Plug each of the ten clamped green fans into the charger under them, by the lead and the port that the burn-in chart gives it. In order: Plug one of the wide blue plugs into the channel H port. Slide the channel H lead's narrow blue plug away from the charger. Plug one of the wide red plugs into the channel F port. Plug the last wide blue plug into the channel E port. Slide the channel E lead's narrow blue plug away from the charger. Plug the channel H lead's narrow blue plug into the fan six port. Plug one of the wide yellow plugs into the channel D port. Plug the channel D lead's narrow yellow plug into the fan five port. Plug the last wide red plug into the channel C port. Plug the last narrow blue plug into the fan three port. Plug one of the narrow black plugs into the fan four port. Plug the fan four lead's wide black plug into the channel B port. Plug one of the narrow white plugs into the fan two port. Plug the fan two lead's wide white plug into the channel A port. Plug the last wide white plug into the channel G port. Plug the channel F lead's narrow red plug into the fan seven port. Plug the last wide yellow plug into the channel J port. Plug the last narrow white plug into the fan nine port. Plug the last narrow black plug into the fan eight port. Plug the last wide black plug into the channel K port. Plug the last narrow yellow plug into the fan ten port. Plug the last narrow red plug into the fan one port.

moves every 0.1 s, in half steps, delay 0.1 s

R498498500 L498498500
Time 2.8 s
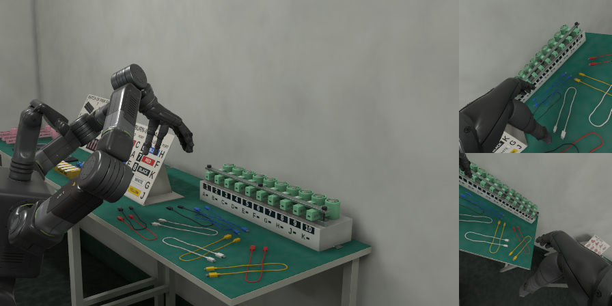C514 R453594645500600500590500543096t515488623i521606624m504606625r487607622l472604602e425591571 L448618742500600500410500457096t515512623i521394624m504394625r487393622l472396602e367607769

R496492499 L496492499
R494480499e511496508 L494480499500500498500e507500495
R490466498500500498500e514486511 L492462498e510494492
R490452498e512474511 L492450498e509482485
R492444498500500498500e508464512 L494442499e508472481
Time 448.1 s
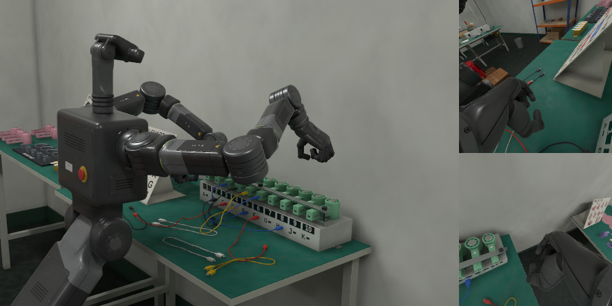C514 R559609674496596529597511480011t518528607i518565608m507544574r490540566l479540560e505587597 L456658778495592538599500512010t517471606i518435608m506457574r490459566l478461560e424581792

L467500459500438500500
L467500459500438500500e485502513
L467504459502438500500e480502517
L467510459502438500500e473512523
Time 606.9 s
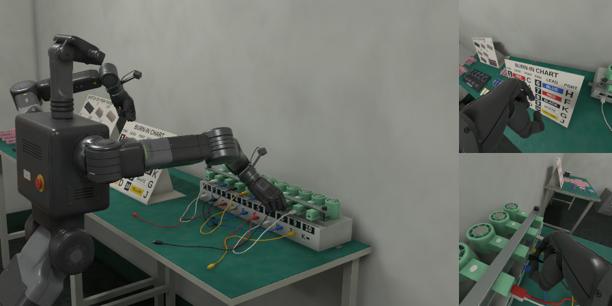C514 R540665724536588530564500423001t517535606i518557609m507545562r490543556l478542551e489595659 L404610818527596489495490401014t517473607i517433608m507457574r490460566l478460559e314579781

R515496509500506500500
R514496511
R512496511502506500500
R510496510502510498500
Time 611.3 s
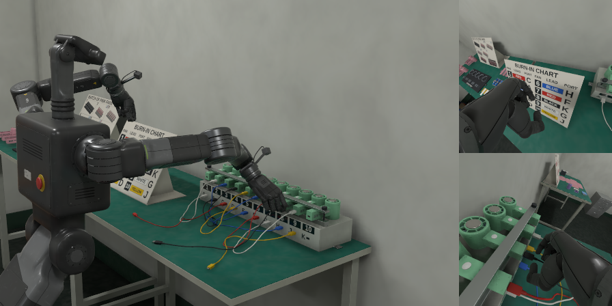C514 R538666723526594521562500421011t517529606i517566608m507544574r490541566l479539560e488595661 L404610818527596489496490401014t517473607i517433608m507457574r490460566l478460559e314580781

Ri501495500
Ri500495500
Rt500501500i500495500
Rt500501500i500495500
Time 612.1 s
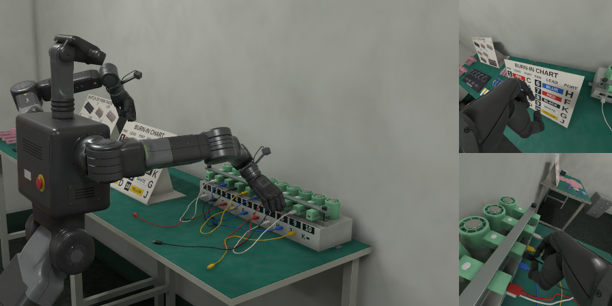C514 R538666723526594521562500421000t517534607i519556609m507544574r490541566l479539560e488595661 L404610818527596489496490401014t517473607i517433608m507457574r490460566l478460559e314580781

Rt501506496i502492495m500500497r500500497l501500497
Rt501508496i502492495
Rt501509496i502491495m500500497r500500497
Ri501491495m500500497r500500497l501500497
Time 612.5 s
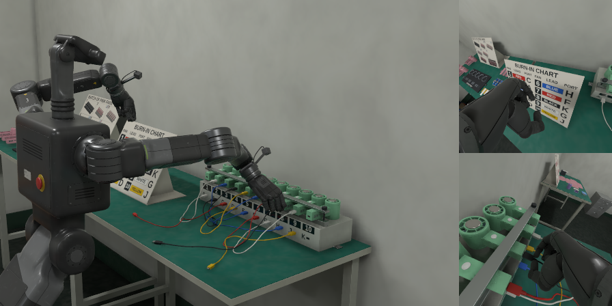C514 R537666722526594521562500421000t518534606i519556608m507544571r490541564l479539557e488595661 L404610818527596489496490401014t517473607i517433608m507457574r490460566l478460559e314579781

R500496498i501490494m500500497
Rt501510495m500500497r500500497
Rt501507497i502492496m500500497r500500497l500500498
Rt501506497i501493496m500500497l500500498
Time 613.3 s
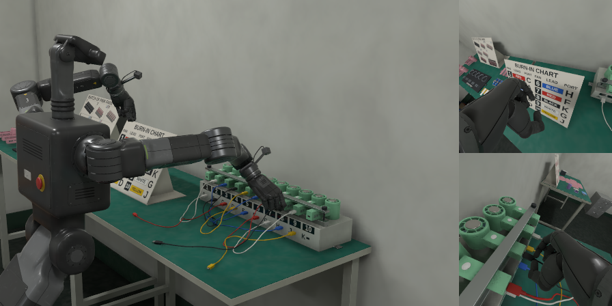C514 R537665722527594521561500421000t518534607i519555609m507544564r491541558l479540552e488595661 L404610818527596489496490401014t517473607i517433608m507457574r490460566l478460559e314579781

R502498498500502500500l500501499
R504498501500504500500r500501499l500501499
R506496501500508500500r500502499
R507496504500508500500t502514492i503488492
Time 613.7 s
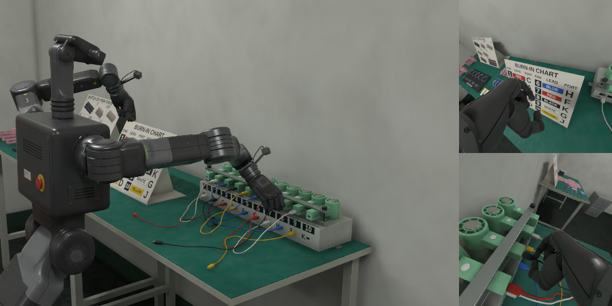C514 R537665722527594520560500420000t517535607i519553608m507545563r490542556l478541551e487595663 L404610818527596489496490401014t517473607i517433608m507457574r490460566l478460559e314579781

R509496504502508500500t502516491i503486491
R511496504502508500500t503518489i504484489
R513496505500508498500t503521487i504482487
R515496505500508498500t504523485i505480485
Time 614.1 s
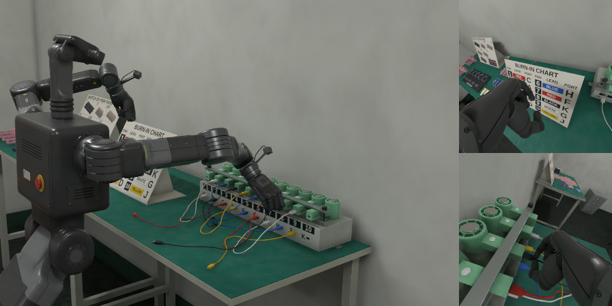C514 R537665723528594519556500417000t517536607i519553608m507545563r490543556l478542551e486596664 L404610818527596489495490401014t517473607i517433608m507457574r490460566l478460559e314579781

R515498505t504524484i505479484
R515500505
hold
hold
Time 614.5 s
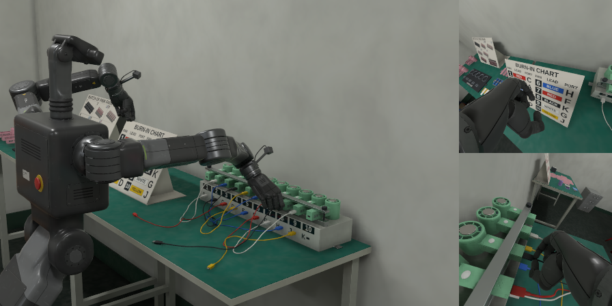C514 R537665723529594518553500415000t517536607i519554608m507545563r490543556l478542551e485597666 L403609818528596489495490401014t517473607i517433608m507457574r490460566l478460559e314579781

hold
R506498499t504521486i505481486m500500501r500499501
R499498494t502511493i502492493m500499505r500498503l501499503
R497500493t501497498i499506498m500498507r500499505l501498507
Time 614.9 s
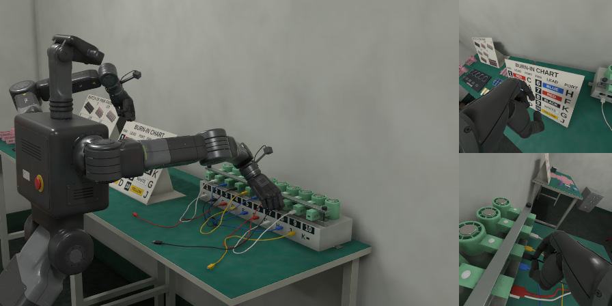C514 R537665723529594519553500415000t517536607i519554608m507545563r490543556l478542551e485597666 L404610818527596489496490401014t517473607i517433608m507457574r490460566l478460559e314579781

Rt501492500i499512499m499499509r500498506l500499505
R497498493500496500500t500491501i498513500r500499504l500499503
R495496493500490500500t500493501i499508501m500501504r500500502l500500502
R495496493500484500500t500498500r500500502
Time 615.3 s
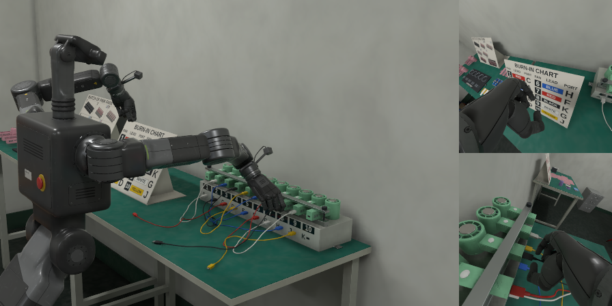C514 R537665723529594519554500416010t517529607i518565607m506543573r490541562l479540557e486596664 L404610819527596489496490401014t517473607i517433608m507457574r490460566l478460559e314579782

R497498495500484500500i500499500r500500502l500500502
Rm500500501r500500502
R500498498500496500500t500501500r500500502
Ri500500501
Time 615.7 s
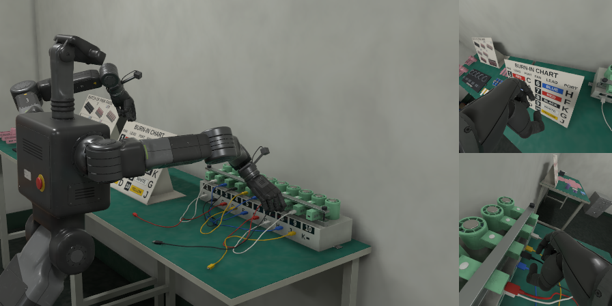C514 R537665722527594521561500421012t518528607i517566607m507544574r490541565l478540559e488594661 L404610818527596489496490401014t517473607i517433608m507457574r490460566l478460559e314579781

Rr500499501
hold
R495488495t500498500i500501500
R490472490
R481460482
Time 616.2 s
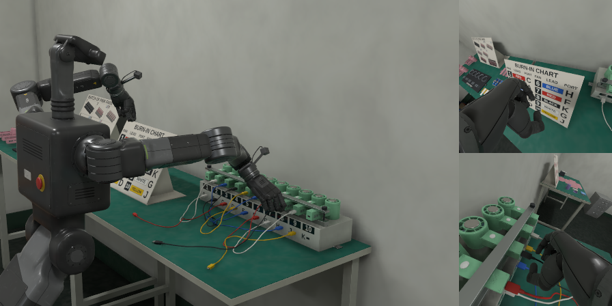C514 R536665722527594521561500421011t517528607i517566608m506544574r490540566l478540559e488594660 L404610818527596489496490401014t517473607i517433608m507457574r490460566l478460559e314580781

R474462477
R478472479
R488486487
hold
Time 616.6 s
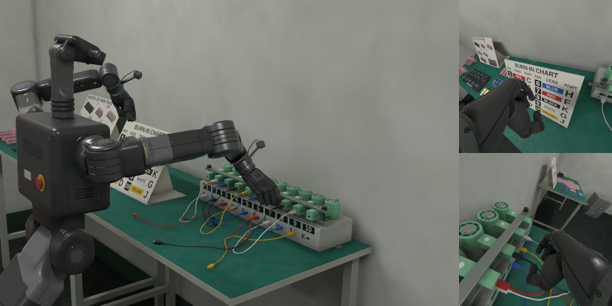C514 R532658719528594521561500421013t517527607i517567608m506544574r490540566l478540559e490588656 L404610818527596489496490401014t517473607i517433608m507457574r490460566l478460559e314580781

hold
hold
hold
B499504500
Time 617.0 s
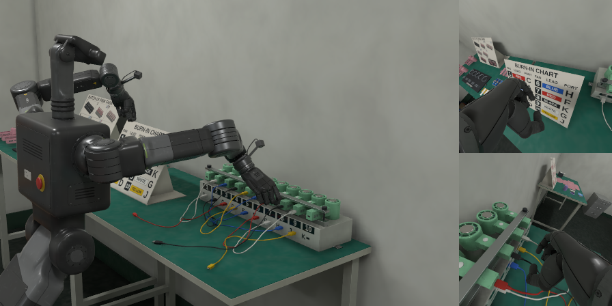C514 R532658719527594521561500421013t517527607i517567608m506544574r490540566l478540559e490588655 L404610819527596489496490401014t517473607i517433608m507457574r490460566l478460559e314580781

B496514499
B492527499
B490534499
B491530499
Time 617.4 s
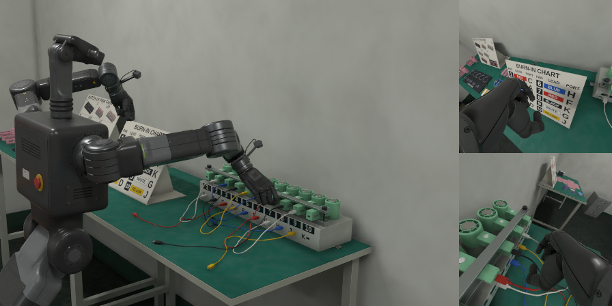C514 R529659720527594521561500421013t517527607i517567608m506544574r490540566l478540559e486588658 L402609820527596489495490401014t517473607i517433608m507457574r490460566l478460559e310580785

B494517500
hold
hold
hold
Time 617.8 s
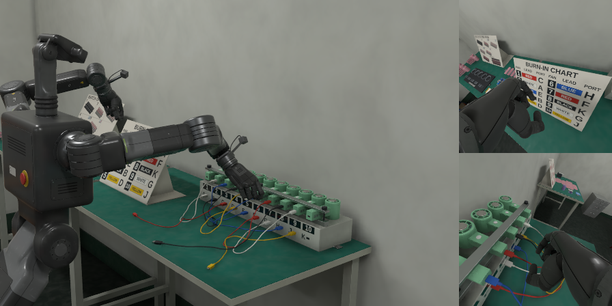C514 R520658726528594521561499421013t517527607i517567608m506544574r490540566l478540559e479588662 L392610827528595489495490401014t517473607i517433608m507457574r490460566l478460559e303579790

hold
R488492508
hold
hold
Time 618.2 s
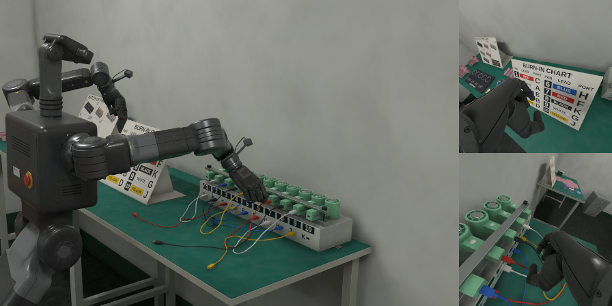C514 R521658725527594521561500421013t517527607i517567608m506544574r490540566l478540559e479588663 L394610826527596489495490401014t517473607i517433608m507457574r490460566l478460559e303580789

hold
hold
hold
R485498495500488498500
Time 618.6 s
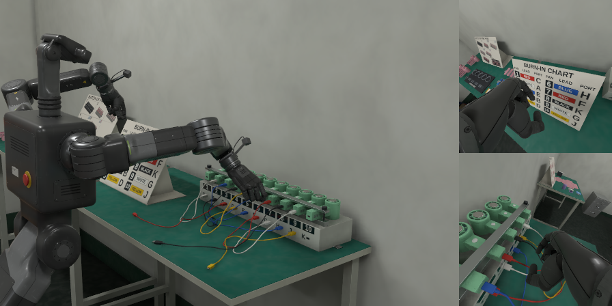C514 R521658726527594521561500421013t517527607i517567608m506544574r490540566l478540559e479588663 L393610826527596489495490401014t517473607i517433608m507457574r490460566l478460559e303579789

R467496491502476498500
R448496484502458498500
R437496477505446497500
R429500476505440497500
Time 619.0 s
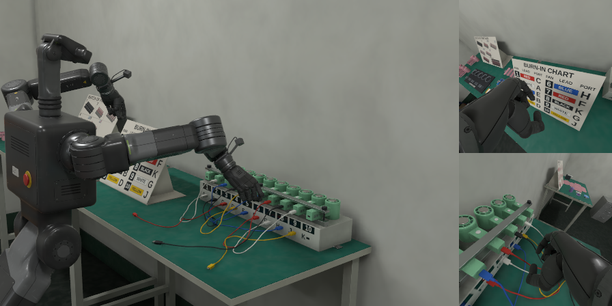C514 R516658725525593525572500430013t517527607i517567608m506544574r490540566l478540559e481585657 L393610826527596489495490401014t517473607i517433608m507457574r490460566l478460559e303580789

R427500476504438499500
R427500479504438499500
R427500479506438499500
R427498479506438499500
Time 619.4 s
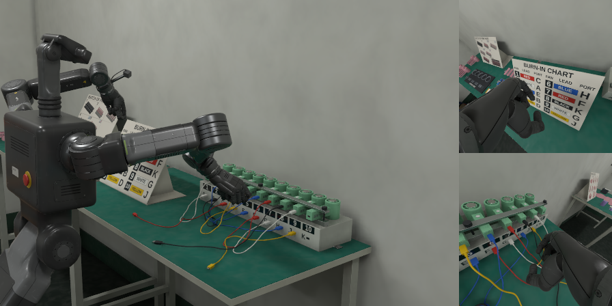C514 R501658721514592536594499465013t517527607i517567608m506544574r490540566l478540559e484581643 L393610826527596489495490401014t517473607i517433608m507457574r490460566l478460559e303579789

R427498477506438501500
R427498476506440501500
R427498477506440501500
R427500479506438501500e501528423
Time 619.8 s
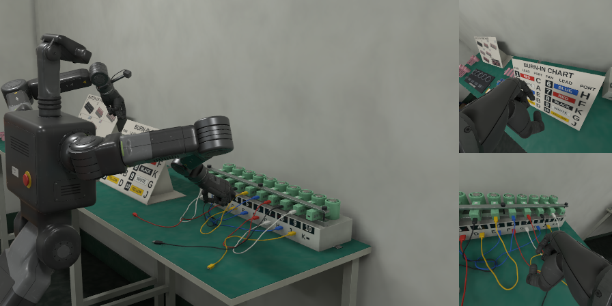C514 R487658718498591542600500506013t517527607i517567608m506544574r490540566l478540559e486581628 L393610826527596489495490401014t517473607i517433608m507457574r490460566l478460559e303580789

R427500479506438503500e498538418
R429500480506438503500e495536424
R429498480506438503500e491532433 Le500498500
R429498480505438505500e489528441
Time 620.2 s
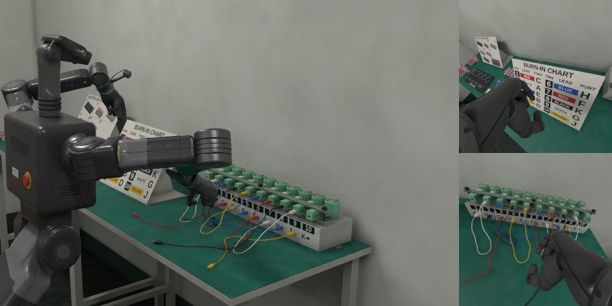C514 R471658714480589540589500546013t517527607i517567608m506544574r490540566l478540559e485587614 L393610826527596489495490401014t517473607i517433608m507457574r490460566l478460559e303580789

R429500480505438505500e488520455
R429512480503438505500e492516476
R430520484503440505500e498504498
R434548485503444507500e505510515
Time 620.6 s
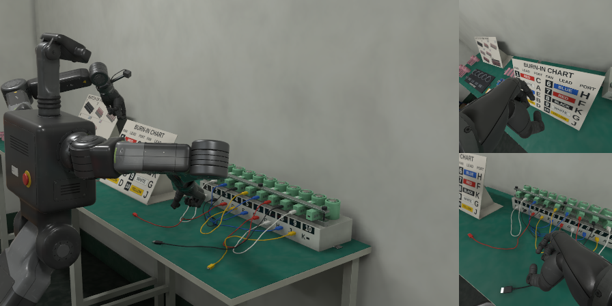C514 R457658710463588531563500578013t517527607i517567608m506544574r490540566l478540559e483590605 L393609826527596489495490401014t517473607i517433608m507457574r490460566l478460559e303579789

R443566487503452507500e508518530
R458582488501464504500e510534534
R473582491500478502500
R487566495500488500500
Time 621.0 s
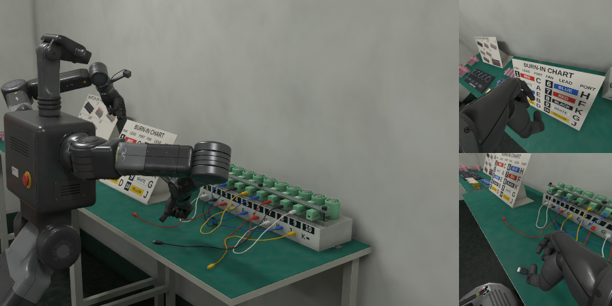C514 R444672707451586517532500595013t517527607i517567608m506544574r490540566l478540559e485596611 L393610826527596489495490401014t517473607i517433608m507457574r490460566l478460559e303580789

R494546497
R500522498
hold
hold
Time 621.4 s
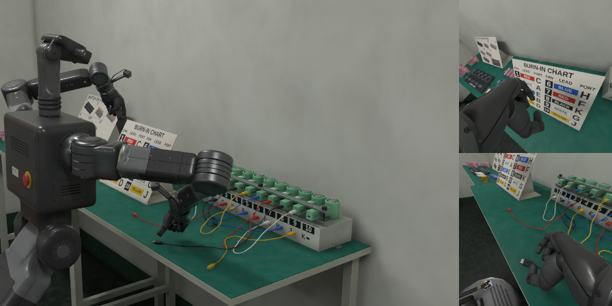C514 R443680706451586515529500596013t517527607i517567608m506544574r490540566l478540559e485601612 L393610826527596489495490401014t517473607i517433608m507457574r490460566l478460559e303580789

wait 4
R500500500
hold
hold
R500498500
hold
hold
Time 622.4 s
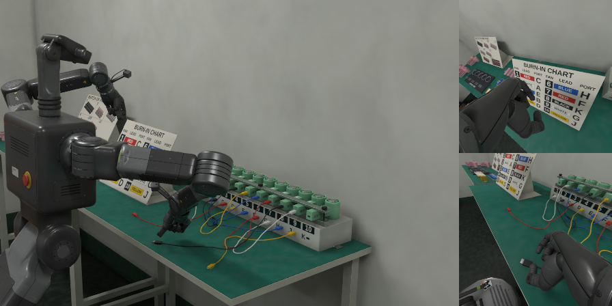C514 R443680707451586515529500596013t517527607i517567608m506544574r490540566l478540559e485601612 L393610826527596489495490401014t517473607i517433608m507457574r490460566l478460559e303580789

R496510499
R492522500500502500500
R489536502
R489542504502504500500
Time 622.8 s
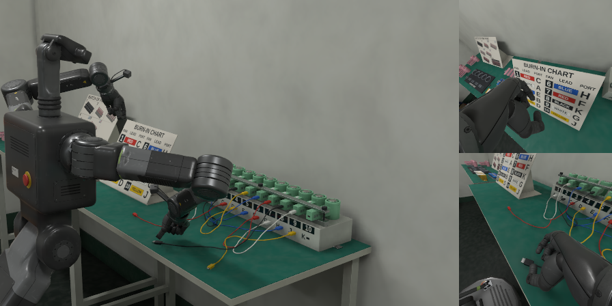C514 R442683707451586515530500596013t517527607i517567608m506544574r490540566l478540559e485604613 L393610826527596489495490401014t517473607i517433608m507457574r490460566l478460559e303580789

R491538502
R494530501
R498518500e494524497
R498512500e495518495
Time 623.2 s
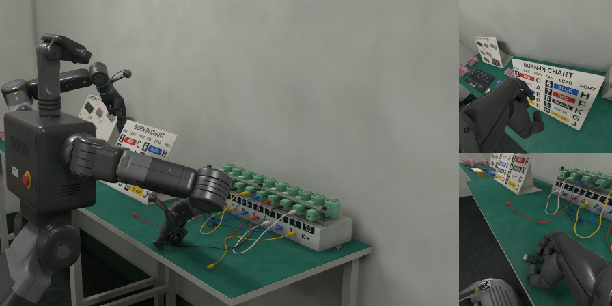C514 R440690708451586516531500595013t517527607i517567608m506544574r490540566l478540559e484612613 L393610826527596489495490401014t517473607i517433608m507457574r490460566l478460559e303580789

Re497510495
hold
Rt499500500
hold
hold
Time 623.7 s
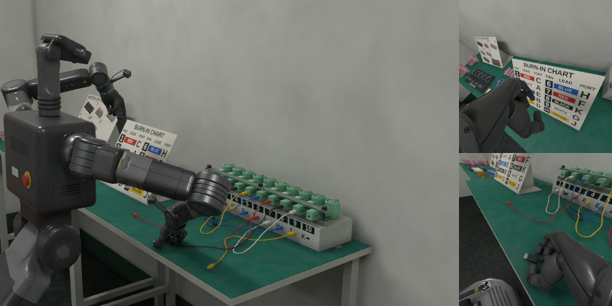C514 R440691708451586516531500595013t518527606i518567608m506544574r490540566l478540559e483615612 L393610826527596489495490401014t517473607i517433608m507457574r490460566l478460559e303580789

Rt499505500i500495500
Rt500505500
Ri501495500
Ri501495500
Rt500502500i501495500
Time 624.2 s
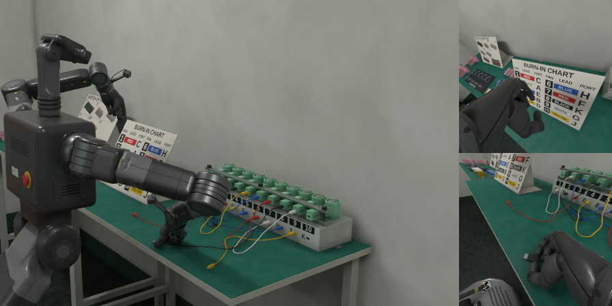C514 R440691708451586516531500595007t518531606i518562608m506544574r490540566l478540559e483615612 L393610826527596489495490401014t517473607i517433608m507457574r490460566l478460559e303580789

Ri500495500
Rt499499499i500499499
Rt499502498i500497498m500500498r500501498l501500499
R501502496t500505497i501495496m500500497r500500497l501500497
Rt500506498i501495497m500500497
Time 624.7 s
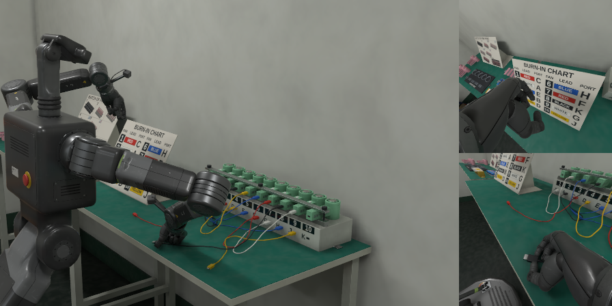C514 R440691708451586516531500595005t518531606i518559607m506544574r490540566l479540559e483615612 L393610826527596489495490401014t517473607i517433608m507457574r490460566l478460559e303580789

Rt500506498i501493497m500500497r500500497
Rm500500497r500500497l500500498
Rm500500497l500500498
Rm500500497r500500497l500501498
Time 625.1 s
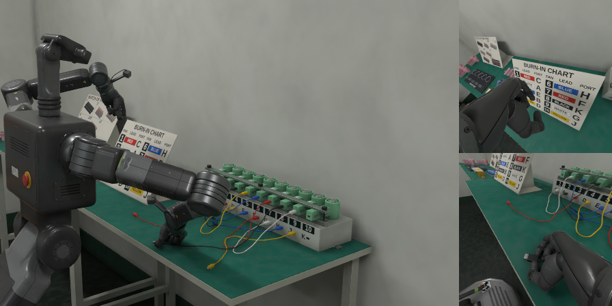C514 R440691708451586516531499595004t518533606i518560608m507544570r490540562l479540556e483615612 L393610826527596489495490401014t517473607i517433608m507457574r490460566l478460559e303580789

hold
Rm500500497r500501497l500501498
R502498498
R502492498m500500497l500501498
R500484498r499501498l500501498
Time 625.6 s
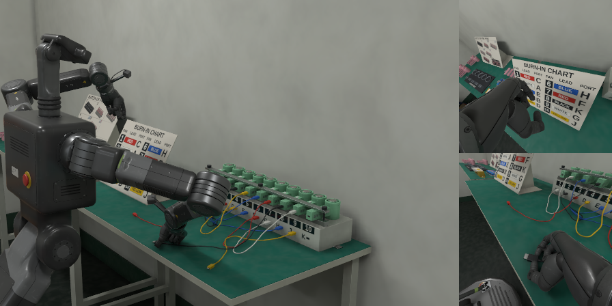C514 R440691708451586516531500595004t518533606i518560608m507544565r490541558l479541553e483615612 L393610826527596489495490401014t517473607i517433608m507457574r490460566l478460559e303580789

R500474498t500503498i501494497m500501498
R500462498t500501499i501496498r499502499
R500456498m500501501r500501501l500499501
R498458500m500500502
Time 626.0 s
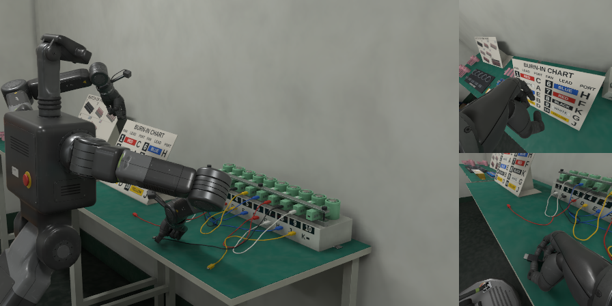C514 R440686708451586516531500595004t518533606i518560608m507545563r490542556l478542551e484612611 L393610826527596489495490401014t517473607i517433608m507457574r490460566l478460559e303580789

R498466498r500500502l501499502
R500480498
R500490498
hold
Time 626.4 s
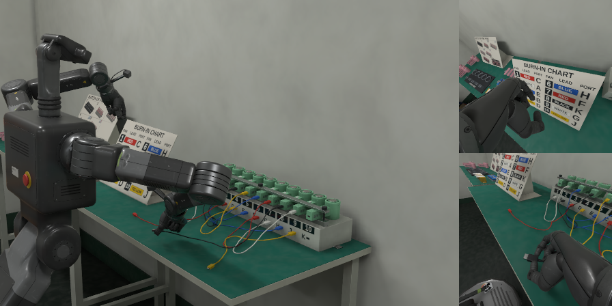C514 R440680707451586516531500595004t518533606i518560608m507545565r490542558l479541553e484607610 L393610826527596489495490401014t517473607i517433608m507457574r490460566l478460559e303580789

hold
hold
R504478499500502500500
R511452498500504500500
R523420496500512500500
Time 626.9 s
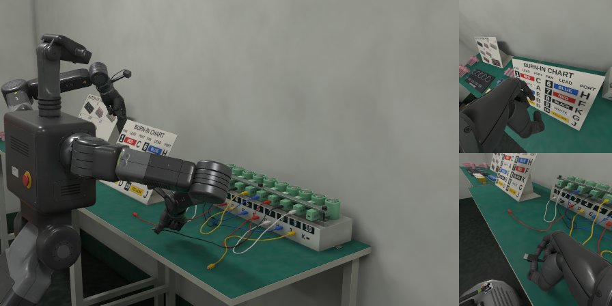C514 R441678708451586517532500595004t518533606i518560608m507545565r490542558l479541553e484606610 L393610826527596489495490401014t517473607i517433608m507457574r490460566l478460559e303580789

R536406493500522500500
R562412488500536500500
R582434486500548500500m500500501
R599460483502556500500t500502499i501495498
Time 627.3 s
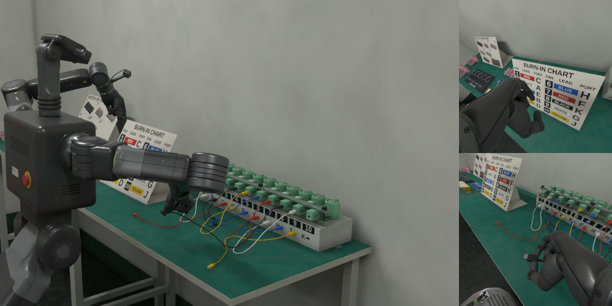C514 R449662707455586525548500588004t518533606i518560608m507545565r490542558l479541553e483598602 L393610826527596489495490401014t517473607i517433608m507457574r490460566l478460559e303580789

R603478484502560500500m500500499r500500499l500500499
R605492484500562500500e487510471
R605498486500562500500t500503498l500501499e494504489
R605500486500562498500i501494497m500500499r500501499
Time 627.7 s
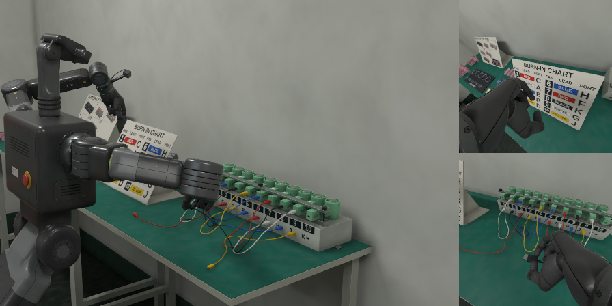C514 R470658704468585541578500562004t518533606i519559608m507545565r490542558l478541552e479599593 L393610826527596489495490401014t517473607i517433608m507457574r490460566l478460559e303580789

R605500484500562498500t500504497m500500499r500501499l500501499
R605498484500562498500t500505497i501493496
R603498486500560500500i501492496m500500499r500500499
R603500486500562500500
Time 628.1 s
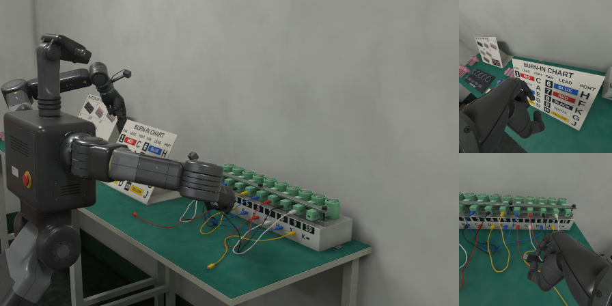C514 R494658702490585551598499520004t518533606i519559608m507545564r490543557l478542551e479601595 L393610826527596489495490401014t517473607i517433608m507457574r490460566l478460559e303580789

R602500487500562498500
R602500487498562498500
R602498487498560498500
R603500486498562500500e519500559
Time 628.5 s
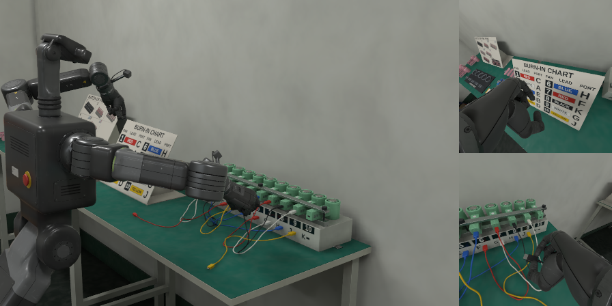C514 R512658700509585551599499484004t518533606i519559608m507545563r490543556l478542551e482602600 L393610826527596489495490401014t517473607i517433608m507457574r490460566l478460559e303579789

R605500486500562498500e518500565
R602506487500562498500t500504498i501493496
R602514487498562498500t500505497i501492495
R596538488498558500500
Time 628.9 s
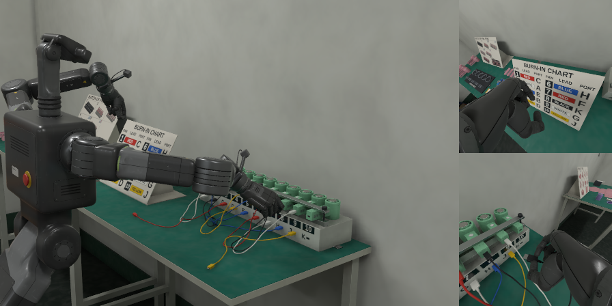C514 R533658697530585543584498446004t518533606i519559608m507545563r490543556l478542551e485603612 L393610826527596489495490401014t517473607i517433608m507457574r490460566l478460559e303579789

R588558489498552500500
R567576491500540500500
R548582495500528498500
R533574500500518498500
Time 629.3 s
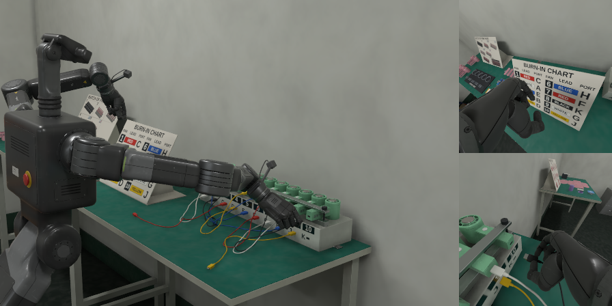C514 R549670695541586531563498422004t519533606i518559608m507545563r490543556l478542551e486609627 L393610826527596489495490401014t517473607i517433608m507457574r490460566l478460559e303579789

R526560503500510498500
R523544509500506500500
R520534510
R518520512500502500500
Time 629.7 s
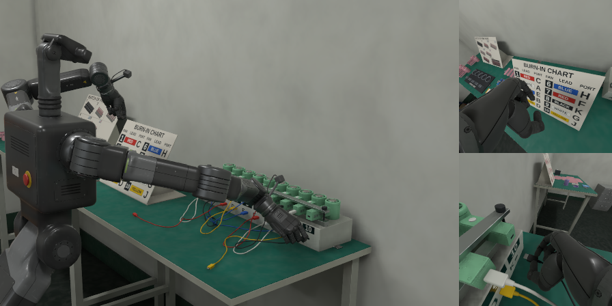C514 R555682696544585528557498418004t519533606i518559608m507545563r490543556l478542551e484616637 L393610826527596489495490401014t517473607i517433608m507457574r490460566l478460559e303579789

R513512507
Rt499503498i501494497
Rt499501499i501496498
R500498498m500500501r500500501l501499501
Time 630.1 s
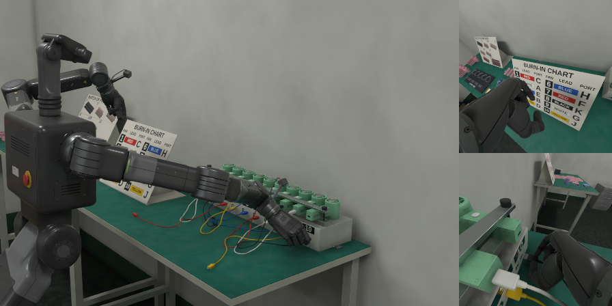C514 R557684698544585528557498418004t519533607i518559608m507545563r490543556l478542551e483618642 L393610826527596489495490401014t517473607i517433608m507457574r490460566l478460559e303579789

Rm500500502
Rr500499502l501499502
hold
hold
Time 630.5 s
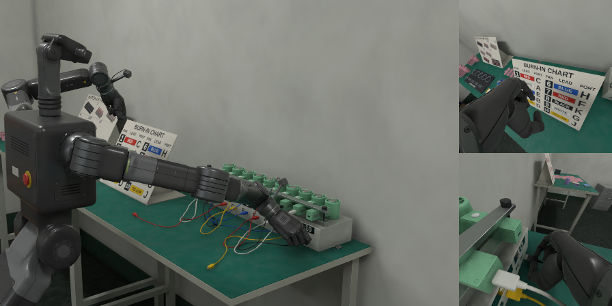C514 R557684698544585528557498418004t518532607i518559608m507545565r490542558l479541553e483618642 L393610826527596489495490401014t517473607i517433608m507457574r490460566l478460559e303579789

R498496500500496502500
R498494500499494504500
R498492500499492504500
R498492500499492504500
hold
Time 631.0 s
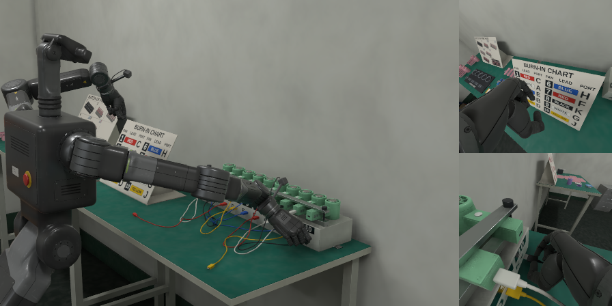C514 R557684698542586528559498419004t518532607i518559608m507545565r490542559l479541553e483617641 L393610826527596489495490401014t517473607i517433608m507457574r490460566l478460559e303579789

hold
hold
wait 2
R500498498500502502500
R502498500500504502500
